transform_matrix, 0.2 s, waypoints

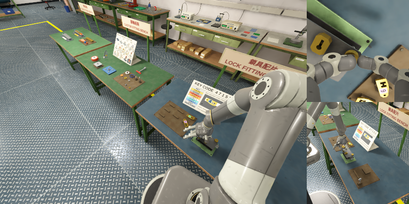R 479 75 74, 0 0 -100, -33 94 0, 0, tips 0 -15 156, 30 106 171, 0 9 160, -30 105 171. Base. Camera 6 196 902, 55 33 -77, 51 -86 0
matrix: -0.943 -0.333 -0.005 0.479 -0.333 0.943 -0.001 0.075 0.005 0.001 -1.000 0.074; gripper: 0.000; thumb: 0.000 -0.015 0.156; index: 0.030 0.106 0.171; middle: 0.000 0.009 0.160; ring: -0.030 0.105 0.171
base: 0.000 0.000 0.000

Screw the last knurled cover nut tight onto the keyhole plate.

matrix: -0.944 -0.329 -0.002 0.479 -0.329 0.944 0.000 0.075 0.001 0.001 -1.000 0.074; gripper: 0.028; thumb: 0.000 -0.028 0.158; index: 0.030 0.124 0.157; middle: 0.000 0.024 0.160; ring: -0.030 0.125 0.157
